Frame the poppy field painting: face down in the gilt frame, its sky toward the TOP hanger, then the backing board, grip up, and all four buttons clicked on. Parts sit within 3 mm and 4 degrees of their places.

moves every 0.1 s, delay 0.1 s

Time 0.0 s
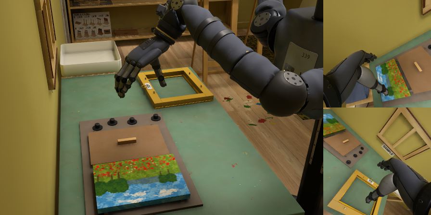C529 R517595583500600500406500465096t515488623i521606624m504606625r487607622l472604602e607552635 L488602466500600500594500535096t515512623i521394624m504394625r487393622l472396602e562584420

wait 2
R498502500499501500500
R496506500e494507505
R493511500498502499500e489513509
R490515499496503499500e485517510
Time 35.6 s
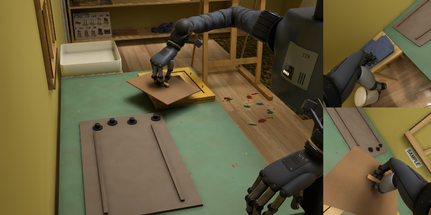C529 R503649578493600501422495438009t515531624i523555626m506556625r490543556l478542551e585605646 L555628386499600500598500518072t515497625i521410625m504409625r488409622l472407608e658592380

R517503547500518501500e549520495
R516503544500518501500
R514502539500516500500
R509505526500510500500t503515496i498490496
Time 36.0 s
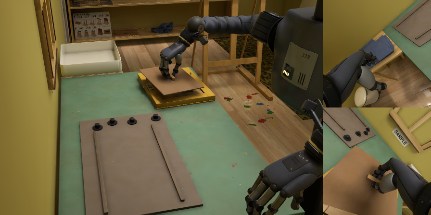C529 R511650598492600502408494462009t515531624i523555626m506556625r490543556l478542551e607613644 L555628386500600500598500518072t515497625i521410625m504409625r488409622l472407608e658592380

R505509513500505500500
R502507505
hold
hold
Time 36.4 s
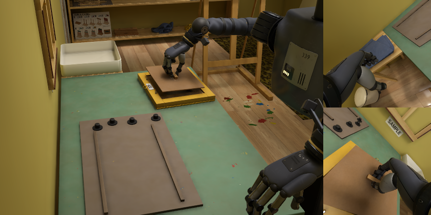C529 R514653606492600502404493471009t515531625i524554626m506555625r490543556l478542551e614614642 L555628386499600500598500518072t515497625i521410625m504409625r488409622l472407608e658592380

hold
R499505499500501501500e500505498
R498510499500502502500
R498511499
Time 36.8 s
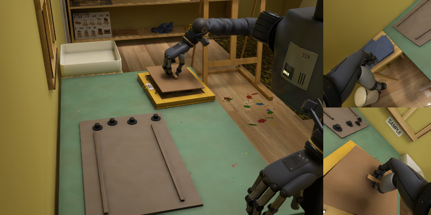C529 R513654606492600502404493472009t515531625i524554626m506555625r490543556l478542551e614615642 L555628386499600500598501518072t515497625i521410625m504409625r488409622l472407608e658592380

R500510500500501501500
R502506499
R503502498
R504500497
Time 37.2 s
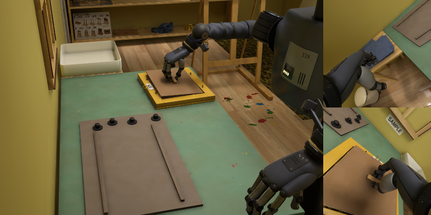C529 R513658606490600503404492474009t515531625i524554626m506555625r490543556l478542551e615616641 L555628386499600500598500518072t515497625i521410625m504409625r488409622l472407608e659592380

R504500498499500499500
R503501499
R501502499499500498500
R500504499499500496500
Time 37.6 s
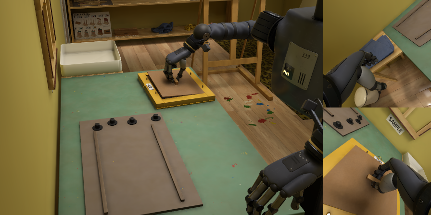C529 R515659605491600502404492474009t515531625i524555626m506555625r490543556l478542551e616616641 L555628386499600500598500518072t515497625i521410625m504409625r488409622l472407608e659592380

R500505500499500496500
R499505501499500497500
R499504500499500497500
hold
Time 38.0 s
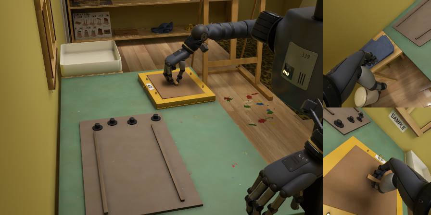C529 R515661605496600500404497474009t515531625i524555626m506556625r490543556l478542551e613615642 L555628385499600500598500518072t515497625i521410625m504409625r488409622l472407608e659592380

Rm500495498
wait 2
R500501501t501508498i499495498m500497499
Rt499500500i500499500m499500500e500503499
Rt500498500i500501500m500501500
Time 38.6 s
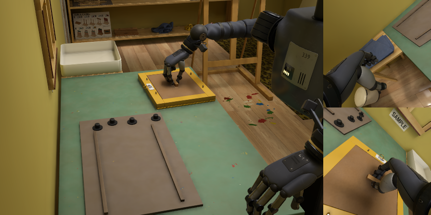C529 R514661605498600500403498474009t515531625i524555626m507556626r490543556l478542551e612614643 L555628385499600500598500518072t515497625i521410625m504409625r488409622l472407608e659592380

Rt500497500i500503500m500503500
R500501500
Rt500498500
hold
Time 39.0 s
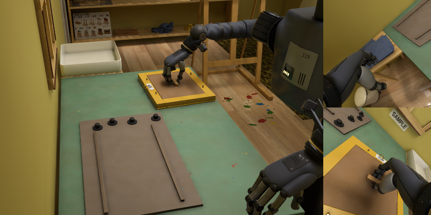C529 R514661605498600500403498474014t515529625i524557626m507558626r490543556l478542551e612615642 L555628385499600500598500518072t515497625i521410625m504409625r488409622l472407608e658592380

Rt500498500
R500496500t500493500i500508500m500507500r500499502l500499501
R500488500r500498506l501498505
R499479497500498500500t500499500i500506499r500499505l500498504
R497472490500494500500t500504500r500499503l501498504e489497503
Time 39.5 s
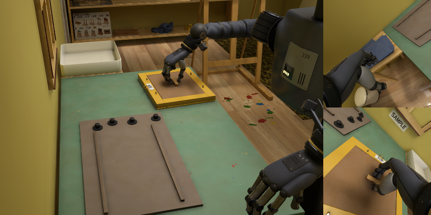C529 R514659605498600500403498474025t515523624i524564626m507564626r490542558l478541552e612615643 L555628386499600500598500518072t515497625i521410625m504409625r488409622l472407608e658592380

R495475481500489500500t500505500r500498504l501499504
R493485474500485500500m500500499l501499504
R491494470501482500500r500499503l500500503
R491498468500481500500r500500502
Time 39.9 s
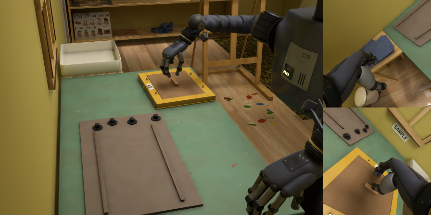C529 R512650597498600499408498460023t515527624i524566625m507566626r490540564l479539558e605612644 L555628385499600500598500518072t515497625i521410625m504409625r488409622l472407608e658592380

R491498467500481500500e467491502
R491498468500481499500r500501501e465490501
R491499468500481500500e464488499
R491500468500482500500
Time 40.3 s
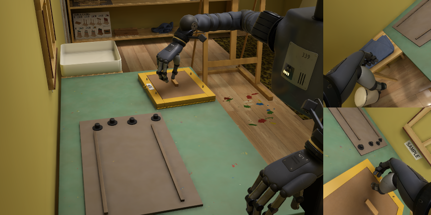C529 R508649584499600500423499436023t515528624i524566625m507566625r490540565l478539559e591607646 L555628386499600500598501518072t515497625i521410625m504409625r488409622l472407608e658592380

R491501468500482500500
R491502468500481500500
R491503468500481500500
R491503468500482500500
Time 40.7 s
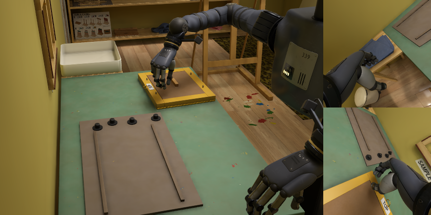C529 R504649570499600500444499417023t515528624i524566625m507566625r490540566l478539559e575600644 L555628386499600500598501518072t515497625i521410625m504409625r488409622l472407608e658592380

R491504468500482500500
R492505468500481500500
R492506468500481500500
R491506468500482500500
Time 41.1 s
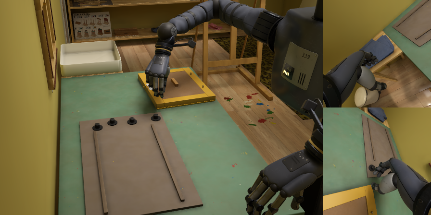C529 R500651556499600500470500405023t515528624i524566625m507566625r490540566l478539559e557591638 L555628386499600500598501518072t515497625i521410625m504409625r488409622l472407608e659592380

R491507469500482500500
R492508472500484500500
R495512480500488500500
R498515491
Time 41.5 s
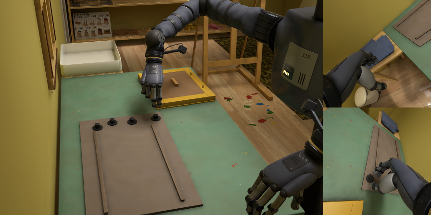C529 R497654543500600501496501400023t515528624i524566625m507566625r490540566l478539559e542586627 L555628385499600500598500518072t515497625i521410625m504409625r488409622l472407608e659592380

R499513498499499500500
hold
hold
hold
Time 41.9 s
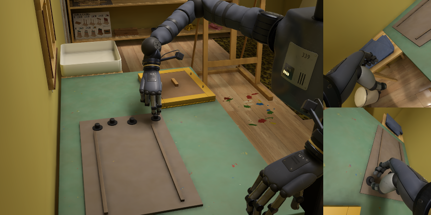C529 R496659540500600500501500400023t515528624i524566625m507566625r490540566l478539559e538587624 L555628386499600500598500518072t515497625i521410625m504409625r488409622l472407608e658592380

hold
R500507501
R500513501
R501515501
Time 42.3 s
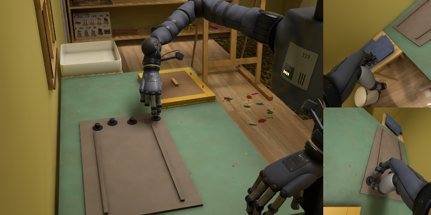C529 R496660540500600500501500400023t515528624i524566625m507566625r490540566l478539559e538588624 L555628385499600500598501518072t515497625i521410625m504409625r488409622l472407608e658592380

R501514500
R500508500
R500503500
hold
